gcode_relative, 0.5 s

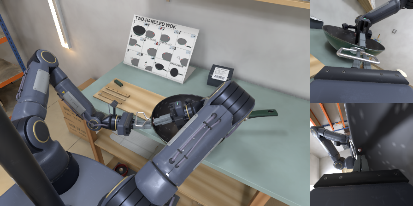R 436 -47 86, -52 78 -35, 5 -38 -92, 2. L 416 -18 67, 43 -90 -1, -87 -41 26, 7. Base. Camera -97 -351 746, 64 38 -67, 51 -86 0

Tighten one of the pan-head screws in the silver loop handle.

T1 G91 G1 X-0.6 Y1.7 Z-1.1 A14.5 B-26.2 C8.3 S13.7
T2 G91 G1 X0.4 Y-0.9 Z0.1 A0.0 B0.0 C0.0 S4.9
